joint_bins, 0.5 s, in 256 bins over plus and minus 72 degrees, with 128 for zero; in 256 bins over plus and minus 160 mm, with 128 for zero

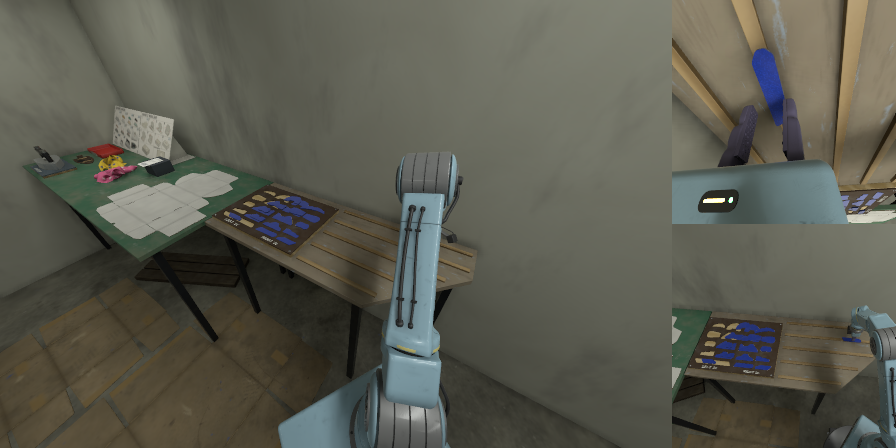R joints 35 39 -17 95 -7 58 -100, 417 -401 48, -8 -3 -100, -51 86 1, 31. Torso joints 420. Head -26 38. Camera 17 146 621, 71 -35 -62, -44 -90 0

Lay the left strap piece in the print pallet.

128 129 128 129 129 126 128 111 128 128 128
